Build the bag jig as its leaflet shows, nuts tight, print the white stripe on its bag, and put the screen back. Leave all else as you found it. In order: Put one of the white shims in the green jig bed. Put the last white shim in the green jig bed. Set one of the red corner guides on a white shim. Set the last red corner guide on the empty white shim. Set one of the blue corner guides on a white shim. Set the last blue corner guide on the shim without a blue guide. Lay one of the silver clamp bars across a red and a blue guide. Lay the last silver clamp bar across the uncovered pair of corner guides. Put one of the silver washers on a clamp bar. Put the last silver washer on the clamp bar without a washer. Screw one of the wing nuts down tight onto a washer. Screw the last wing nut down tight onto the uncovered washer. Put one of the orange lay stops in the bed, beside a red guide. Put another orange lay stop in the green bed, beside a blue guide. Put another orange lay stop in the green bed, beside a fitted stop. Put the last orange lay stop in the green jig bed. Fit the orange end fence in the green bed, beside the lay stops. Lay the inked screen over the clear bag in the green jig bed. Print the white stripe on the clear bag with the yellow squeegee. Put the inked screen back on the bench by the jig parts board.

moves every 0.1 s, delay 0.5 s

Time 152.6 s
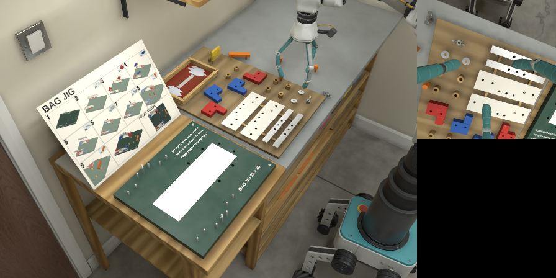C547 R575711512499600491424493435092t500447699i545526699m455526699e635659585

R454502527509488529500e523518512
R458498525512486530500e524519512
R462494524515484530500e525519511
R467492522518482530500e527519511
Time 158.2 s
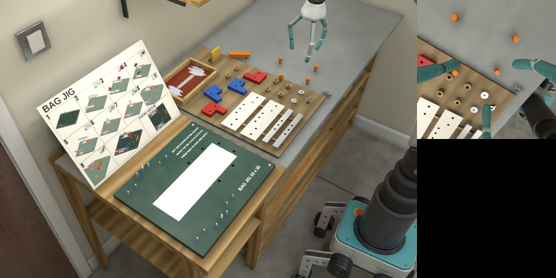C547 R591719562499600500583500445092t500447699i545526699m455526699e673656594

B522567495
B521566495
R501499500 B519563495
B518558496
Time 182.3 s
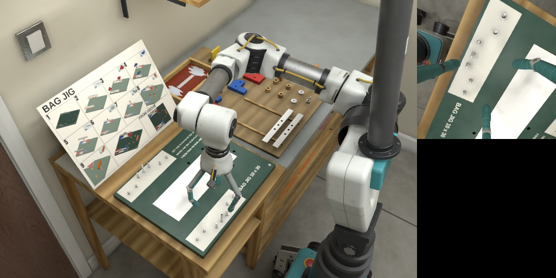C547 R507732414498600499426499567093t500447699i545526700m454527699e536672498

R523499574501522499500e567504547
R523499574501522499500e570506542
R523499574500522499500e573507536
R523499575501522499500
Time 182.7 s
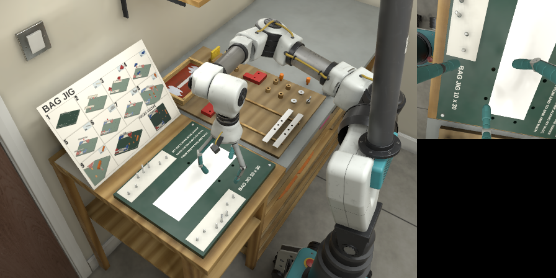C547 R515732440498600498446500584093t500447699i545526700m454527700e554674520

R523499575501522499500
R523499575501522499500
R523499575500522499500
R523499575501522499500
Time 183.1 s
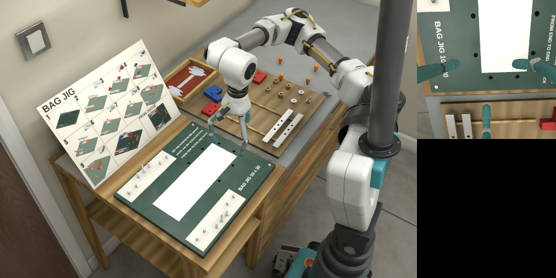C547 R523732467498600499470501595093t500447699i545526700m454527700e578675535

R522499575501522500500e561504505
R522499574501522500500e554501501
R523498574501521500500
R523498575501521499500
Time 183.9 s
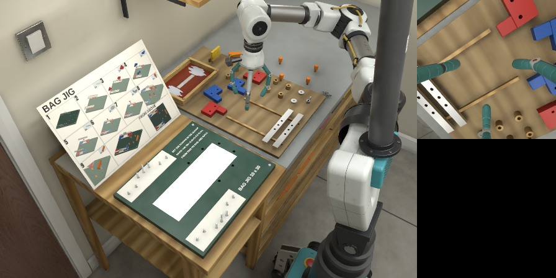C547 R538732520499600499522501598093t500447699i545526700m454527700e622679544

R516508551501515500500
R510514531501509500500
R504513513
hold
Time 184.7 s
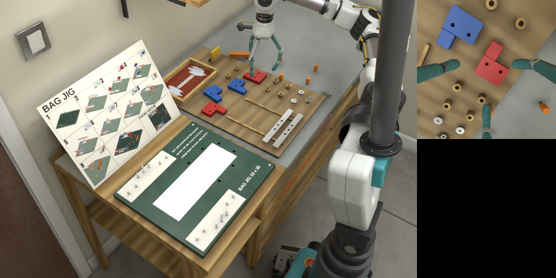C547 R551736560500600499558501581093t500447699i545526700m454527700e636681542

R500500498t500509501i493496500m507496500
R500502498t500512500i490494500m510494500
R500503498t500512500i490494500m510494500
R500503499t500511500i490494500m511494500
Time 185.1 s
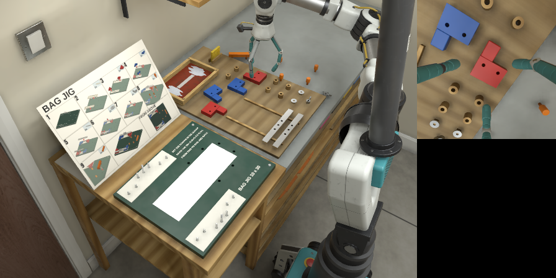C547 R551737561500600500558500581093t500447699i545526700m454527700e636681542

R500503499t500505499i495497499m505497499
R500504499t500502500m501499500
R500504498t500502500i498499500m502499500
R500504498t500506499i493496499m508496499
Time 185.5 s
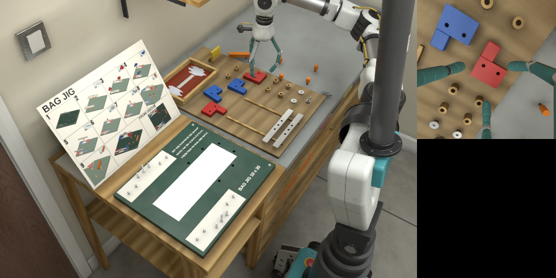C547 R551737561500600500558500581070t500459700i536521700m463521700e637682542

R501506498t500501500i499500500m502499500
R501509499i501501500
R501513499
R500515499t500499500
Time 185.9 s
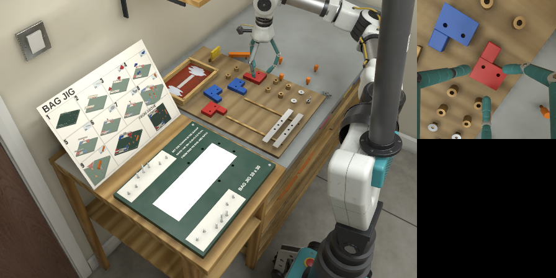C547 R550739561500600500558500581058t500465700i530517699m468518700e637682542

R500515499
R500512499
hold
hold
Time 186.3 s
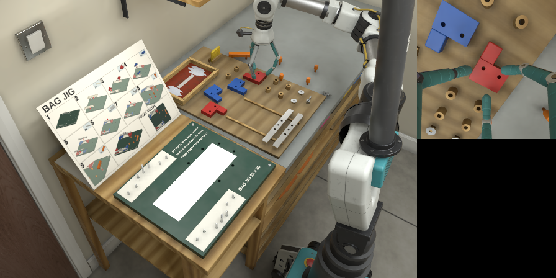C547 R551742561500600500558500581054t500467700i529517699m471517700e637683542

R500499498
hold
hold
Rt500505500i496498500m504497500
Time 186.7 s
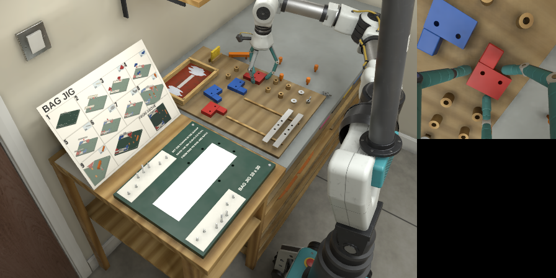C547 R550747561500600500558500581055t500466699i529517699m471517700e638684542

hold
Rt500505500i496498500m504497500
Rt500501500i499499500m502499500
Rt500505499i493496499m507496498
Rt500509498i488493497m513493497
Rt500511497i486492496m515492496
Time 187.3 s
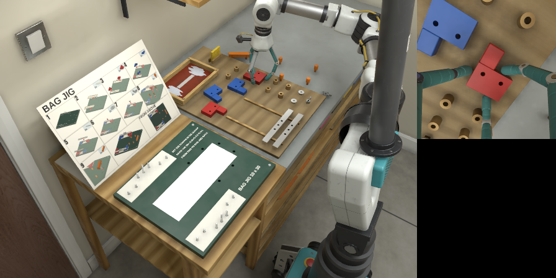C547 R550748561500600500558500581050t500469700i527516699m472516700e638684542

hold
R501494499
R501486499i486493496e500494500
R500478499
R500473498
R499470497
R499468494
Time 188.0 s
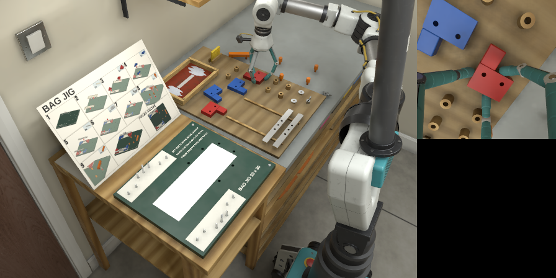C547 R550748561500600500558500581045t500473699i526515699m475514699e638684542

R495470482t500508498m515493496
R489477462
R483485443
R479492431
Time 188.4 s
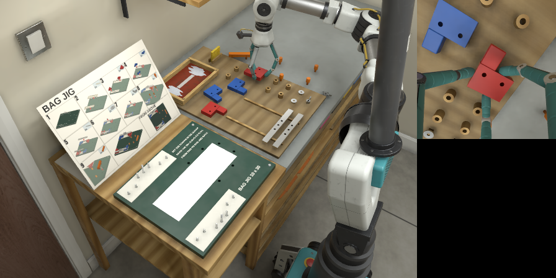C547 R550741561500600500558500581044t500473699i526515699m474514699e637681542

R478497426500501499500i485494496m515494496e475496503
R477499424
R477499424
R477499423
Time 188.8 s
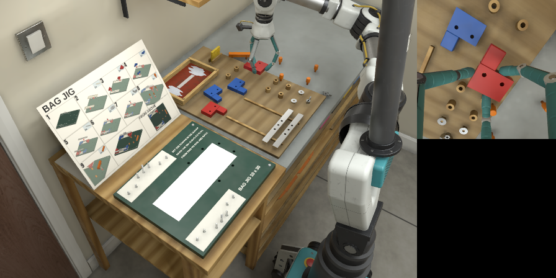C547 R549733556500600500559500581044t500473699i526515699m475514699e635680542

R477499424
R477499424e450496498
R477499424e446494495
R477499424e443494492
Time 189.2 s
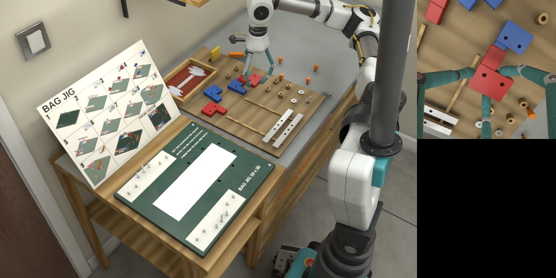C547 R540731529500600501559499581044t500473698i525515699m475515699e623678543

R478499424e439494487
R478499424
R478499424
R477499424
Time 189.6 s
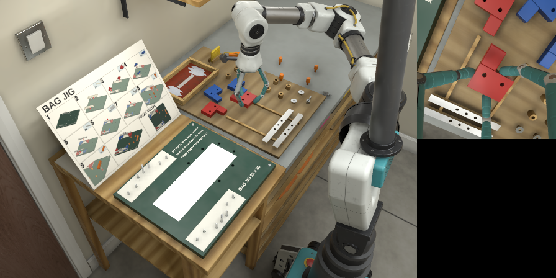C547 R532731503500600501559499581044t500473698i525515699m475515699e605677543

R477499424t500507499i484495496m516494496
R477499424e437492461
R478499424
R477499424500500501500
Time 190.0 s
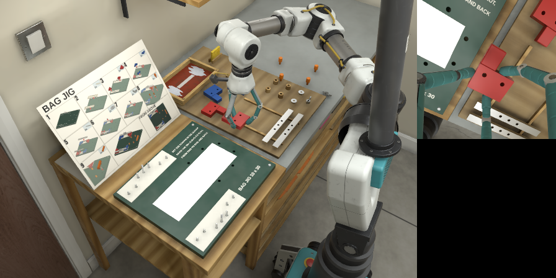C547 R524731477500600501559499581044t500473698i525515699m475515699e582674537

R477499424
R477499424
R478499425
R478499425
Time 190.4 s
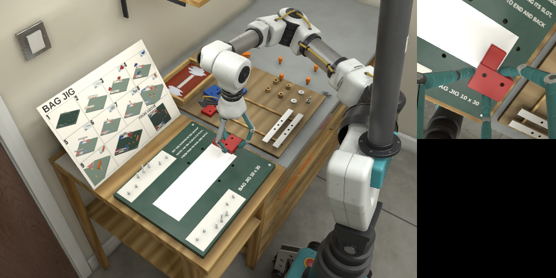C547 R516731451501600501559499581044t500473699i525515699m475515699e558671523

R478500425
R477500424m516495496
R479504430
R483511441
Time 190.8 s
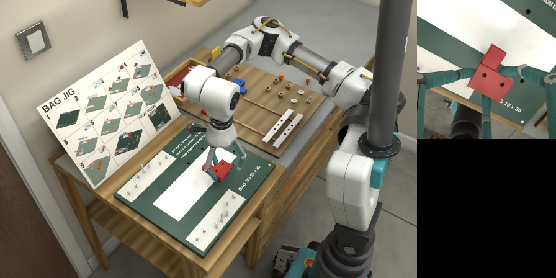C547 R508731425501600501559499581044t500473699i525515699m474515699e539669502

R489518460
R494523479
R498520493
R500512499
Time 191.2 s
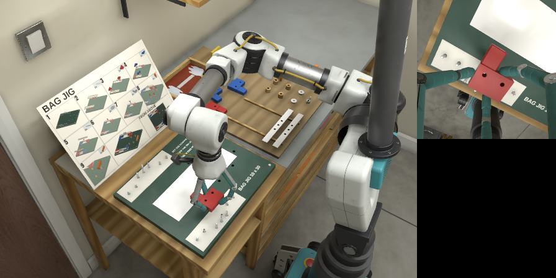C547 R500732399501600501559499581044t500473699i525515699m475515699e527667479

hold
hold
hold
hold
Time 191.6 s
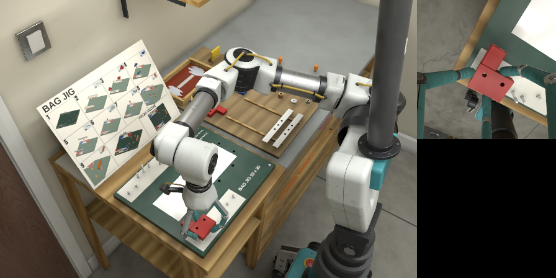C547 R496737386501600501559499581044t500473699i525515699m475515699e524670470

hold
R501500500
R501500501500501500500t500505499i485495496m517496496
hold
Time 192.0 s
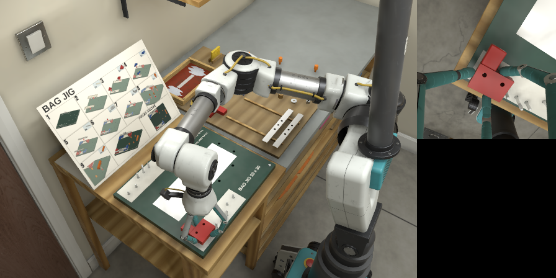C547 R496740386500600500559500581044t500473699i525515699m475515699e524671470

R501499500
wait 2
R501500497
R501502495501500499500m516495496
R501504495i484496496
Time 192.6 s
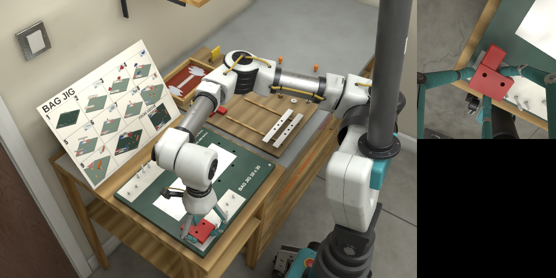C547 R496740386500600500560500580045t500473699i526516699m475516699e524672470

R501505497
R501506498
R501507499
R501508498
R501509499
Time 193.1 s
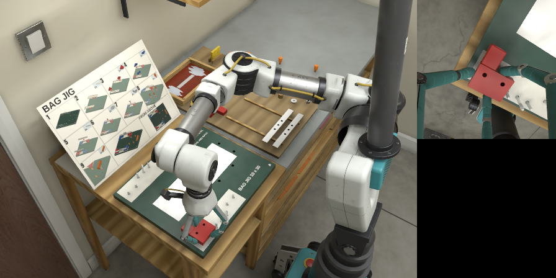C547 R496741386501600501560499580045t500473699i526516699m475515699e524672470

Rm516494495
R501503499m517494495
Rm516494495
R501500499i483496496
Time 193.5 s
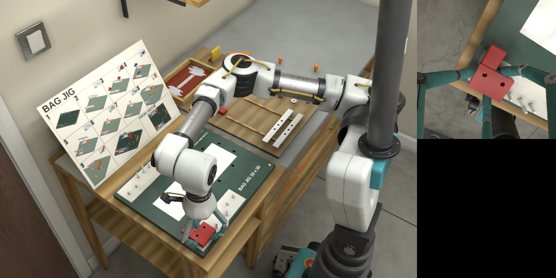C547 R496744385501600501560498580045t500473699i526516699m475515699e524673469

hold
hold
Rt500504499
R501499499t500502499i491498498m508497498
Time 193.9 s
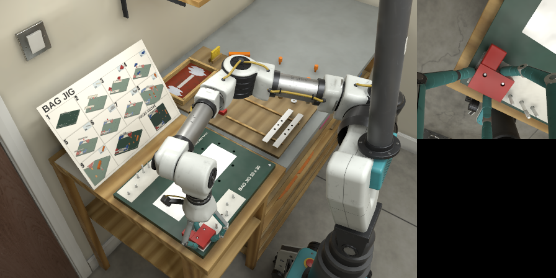C547 R496746385501600501560498580045t500473699i526516699m475515699e524674469

R501498499t500501500i500500501m500500501
Rt500499500i501501500m499500500
Rt500498500i501501500m499501500
Rt500497500i501501499m499501499
Rt500497500i501501500m498502500
R501494500t500491501i507504500m493504500
R501485500t500485500i511506500m488506500
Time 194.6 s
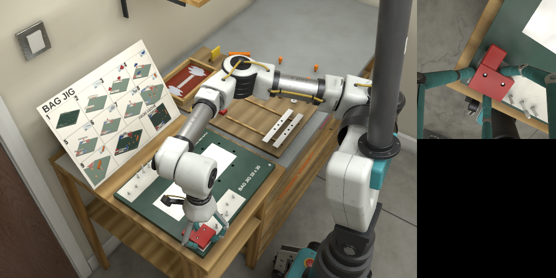C547 R497746385501600501560498580048t500472699i528517700m474516700e524674469

R501476500t500487500i510505500
R500469501i505502500
R501469511500504500500
R502472529500510500500
R503480550500517500500
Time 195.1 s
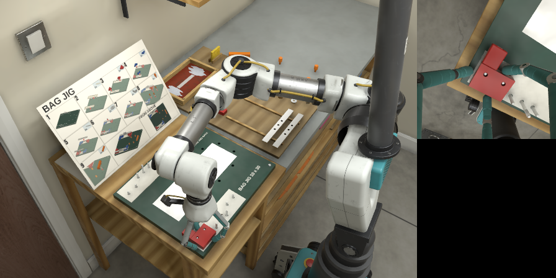C547 R497745385501600501560498580055t500468699i530518699m471518699e524674469

R504489565500522500500
R505496573500524500500
R505499576500525500500
R505499576500525500500
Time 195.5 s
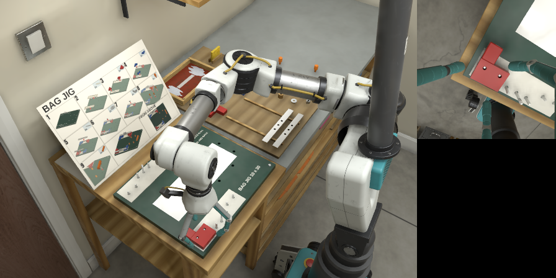C547 R497736386501600501560498580078t500455699i540523699m461523699e524669469

R505499576501526500500
R505499576501526500500
R504499575501526500500
R504499575501525500500e546502547
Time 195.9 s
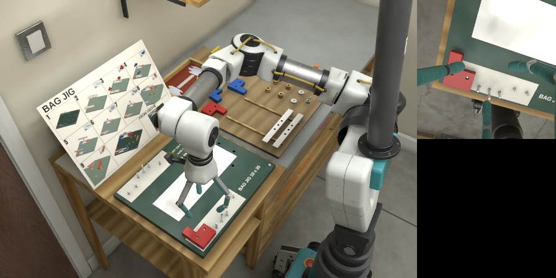C547 R497731406501600500577499564078t500455699i540523699m461523699e531667487

R504499575501525499500e546502542
R504499575501525500500e547502538
R504499575500525500500e546504534
R504499575501525500500e545505530
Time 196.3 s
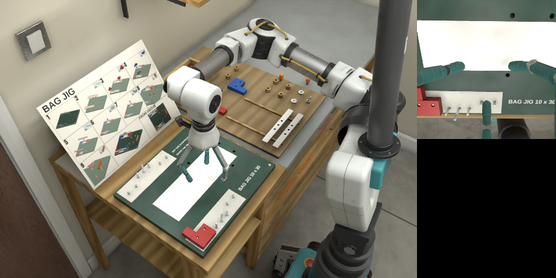C547 R499731436500600500594500534078t500455699i540523699m461523699e548669513

R505499575501526500500e544504526
R504499575501526500500
R504499575500526500500
R504499574500525500500
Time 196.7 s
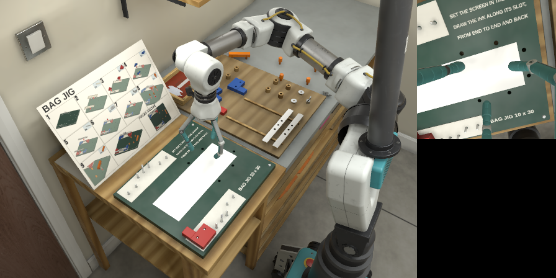C547 R500731462500600500600500504078t500455699i540523699m461523699e564669527

R504500572501524500500
R504504560501520500500
R503511540501514500500
R501514520501507500500
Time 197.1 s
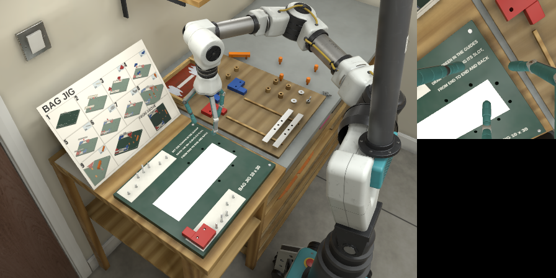C547 R502732485500600500597500477078t500455699i540523699m461523699e575670533

R500510507501503500500
hold
hold
hold
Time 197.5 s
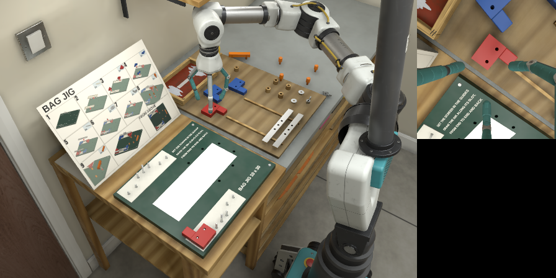C547 R503732513500600499586499448078t500455699i540523699m461523699e588673539

hold
hold
R500498497
hold
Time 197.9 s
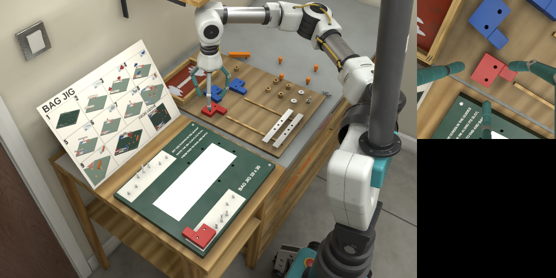C547 R503736516500600500583499445078t500455699i540523699m461523699e588674539

hold
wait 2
R497505501
R495511503
R494517505
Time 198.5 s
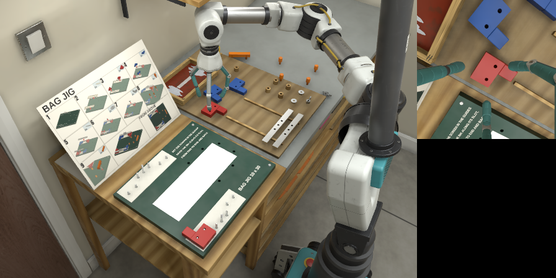C547 R503736516500600500583499445078t500455699i540523699m461523699e588674539

R495518504
R497518502
R498517500
R500514500
R500511499e502503501
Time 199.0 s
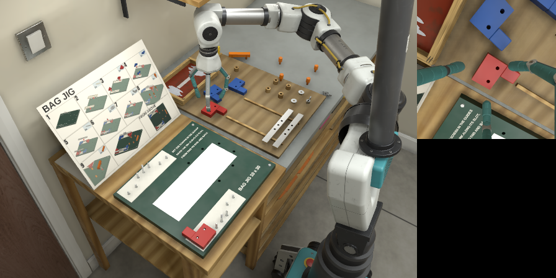C547 R502739517501600500583499445078t500455699i540523699m461523699e587675539

hold
hold
hold
hold
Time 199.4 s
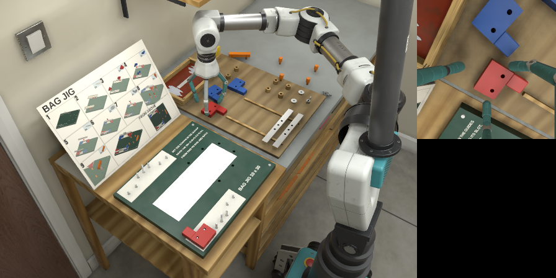C547 R501746518501600500583499445078t500455699i540523699m461523699e587678539

Rt500505500i495497500m504497500
Rt500511500i490494500m509494500
Rt500504500i495497500m505497500
Rt500507499i490494498m511494498
Rt500510498i483492497m517491497
Rt500511498i482492496m518491496
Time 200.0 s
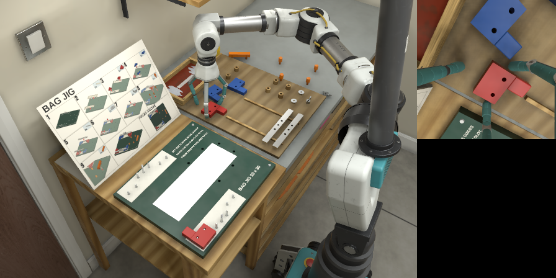C547 R501747518500600500583500445078t500455699i540523699m461523699e587678539

Rm517494497
Rt500494502i496503500m504504500
R501496498i495504501m505505501
R503491497t500494502i494504501m506505501
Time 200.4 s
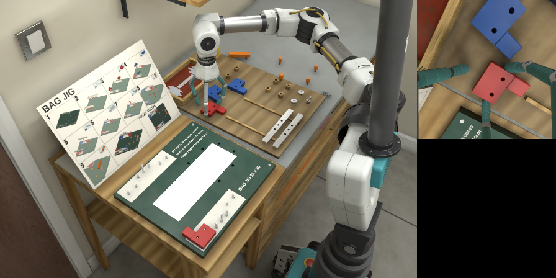C547 R501747518500600500583500445062t500465698i535517699m466518699e587678539

R504486496i492502500m508502500
R504482496i491500499
R504479496i490499499m509499499
R503475497m510498499
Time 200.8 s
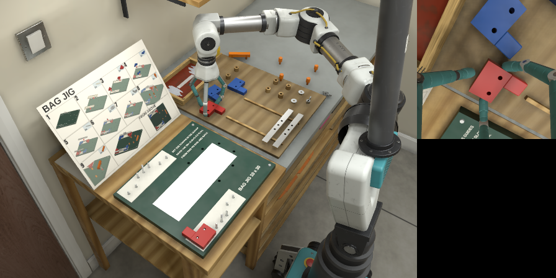C547 R501747518500600500583500445055t500472698i534515699m466514699e587678539

R502470497i489497498m511498499
R501467498i488497498m512497498
R502464498500498500500i487497498m513497498
R505462499500495500500i487497498m514496498
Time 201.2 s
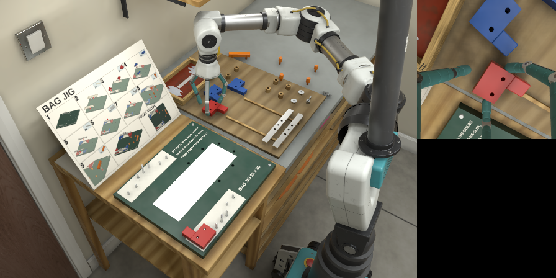C547 R502743517500600500583500445063t500466700i534520701m465520700e588676539

R513466500500485500500i486496497
R523477500501473500500i485496497m515496497
R531489500500462500500i484496497m516496497
R536491501500456501500m517496497
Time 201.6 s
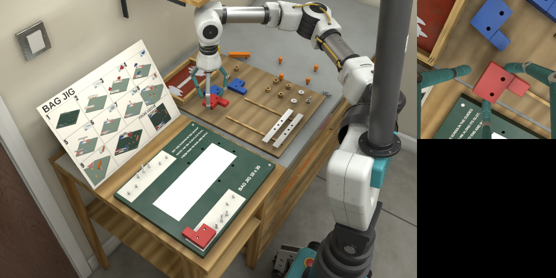C547 R502733517500600500583500445063t500466700i534519700m466520700e588672539

R536498500500460501500i483497497m517496497e530503507
R529512500500469502500i482497496m518496496
R518524499500481501500i481497496m519496496
R509535499m520496496
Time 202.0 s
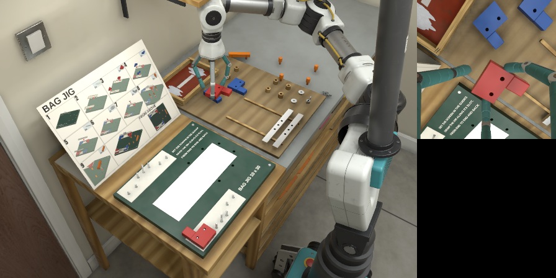C547 R507725517501600500593499463061t500466700i534518700m466518700e592670540

R500532500i480496496
R498517498i479496496m521496496
Rm522496495
Ri478496496
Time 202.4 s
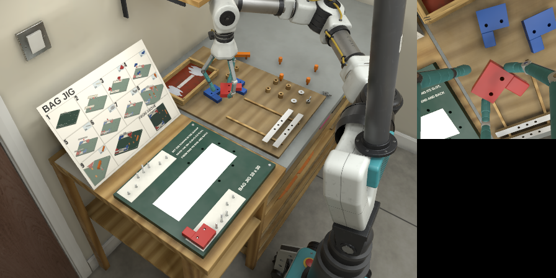C547 R517726518499600500600501506061t500466700i534518700m466518700e603672542

Ri477496496m523496495
Rm524496495
Ri476496495
R500499499i475496495m525496495
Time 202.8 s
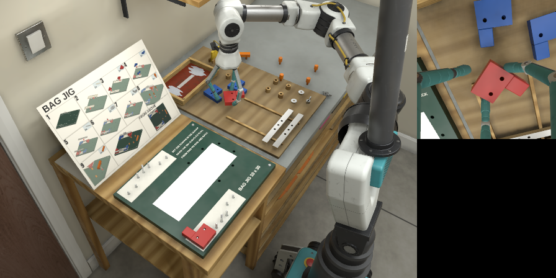C547 R519736518501600500599499511061t500466700i534518700m466517700e603675542

R500505499i474496495
R500512500i473496494m526496494
R500517499m527496494
R500518500i472496494
R501517499i471496494m528496494
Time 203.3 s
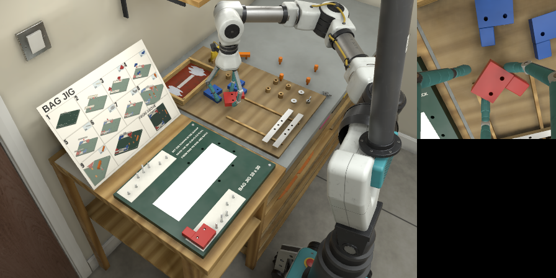C547 R519736518501600500599499511061t500466700i534518700m467517700e603675542

R501514499i470495494
R501512498500500501500i470495493m529496493
R500511498i469495493m530496493
R500508499i468495493
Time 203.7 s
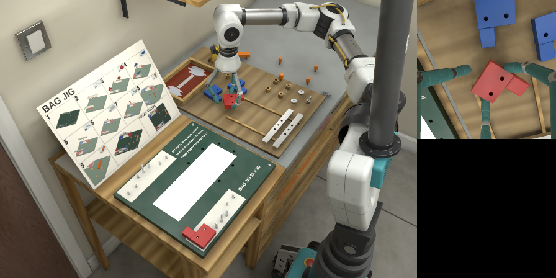C547 R518741518501600500599499511061t500466700i534518700m467517700e603677543

Rm531496493
Ri467495493
Ri466495492m532496493
Rm533496493
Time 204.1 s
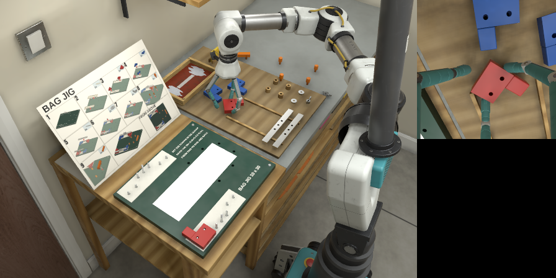C547 R518746518500600500599500511060t500466700i534518700m467517700e603680543

Rt500496500i468497493m530498493
Rt500491500i473500494m525501494
Rt500489500i476502494m522503495
Ri478503495m521504495
Ri479503495m520503496
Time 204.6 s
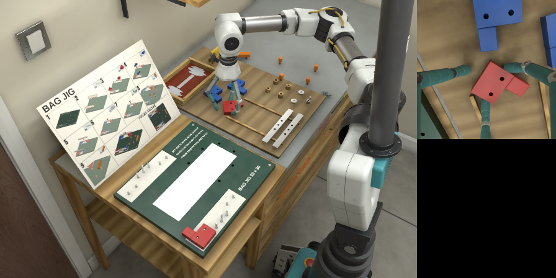C547 R518747518500600500599500511060t500466700i534518700m467517700e603680543

Ri481502496m519502496
Ri482500496m518500497
Ri483499497
Ri484499498m516499498
